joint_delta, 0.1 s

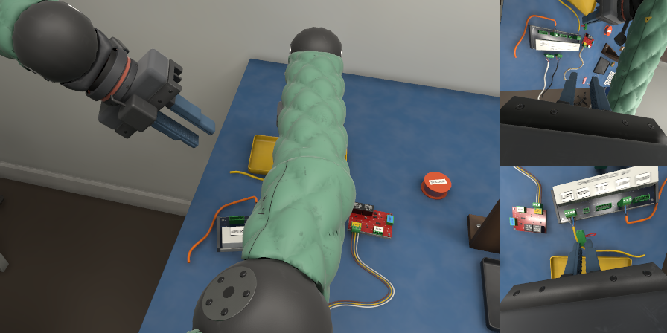R joints 106 -17 -115 47 -61 100 -13, 831 290 83, -15 -31 -94, -94 34 4, 8. L joints 141 69 -117 136 84 -61 -41, 624 263 280, 66 -26 -71, 66 -26 71, 24. Torso joints 474. Camera 496 -177 728, 28 59 -75, 91 -42 1

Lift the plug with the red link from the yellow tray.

R500500487488534528576492
